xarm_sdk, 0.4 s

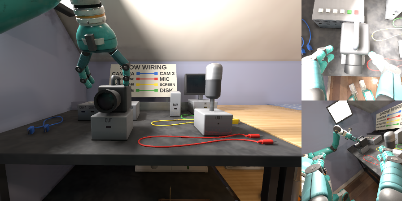R 252 -366 1069, 70 71 -7, 63 -67 -40, 126, tips 0 -75 146, 12 74 147, -12 74 147. L 589 -56 945, 51 -21 -83, -38 -92 0, 88, tips 0 52 147, 12 -53 148, -12 -53 148. Base. Camera 178 -33 938, 93 -35 -12, -35 -94 0
right.set_servo_cartesian([251.8, -366.3, 1068.9, -99.8, -65.9, -36.0])
right.set_gripper_position(850)
right.move_thumb(0.0, -74.9, 145.6)
right.move_index(11.5, 73.6, 146.7)
right.move_middle(-11.5, 73.6, 146.7)
left.set_servo_cartesian([589.3, -55.8, 945.2, 179.9, -33.4, -22.4])
left.set_gripper_position(592)
left.move_thumb(0.0, 51.8, 146.7)
left.move_index(11.5, -53.1, 147.8)
left.move_middle(-11.5, -53.1, 147.8)
base.move(0.0, 0.0, 0.0)

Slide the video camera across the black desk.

right.set_servo_cartesian([251.8, -366.0, 1068.9, -99.8, -65.9, -35.9])
left.set_servo_cartesian([589.8, -57.0, 941.1, 180.1, -32.7, -22.0])
left.set_gripper_position(707)
left.move_thumb(0.0, 63.0, 145.1)
left.move_index(11.5, -59.0, 146.6)
left.move_middle(-11.5, -59.0, 146.6)
